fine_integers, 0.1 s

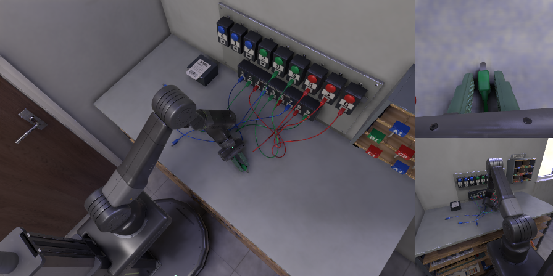R 541 -209 15, -13 -80 -59, -99 15 0, 26. Base. Camera 230 -451 1145, 25 37 -90, 66 -74 -12
54086,-20889,1518,15035,-17550,7652,2590,0,0,0

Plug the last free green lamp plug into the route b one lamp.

54084,-20889,1531,15042,-17547,7657,0,21,-2,0
